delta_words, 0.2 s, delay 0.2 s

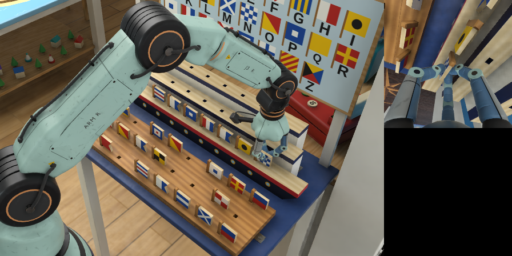R 219 877 824, 5 100 2, 68 -5 73, 3, tips 0 -14 145, 6 4 143, -6 4 143. Base. Camera 1733, 2 69 72, 100 -2 0

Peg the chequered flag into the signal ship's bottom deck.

R left 2 near 1 open 2t500498500i502501500m498501500 B500500500
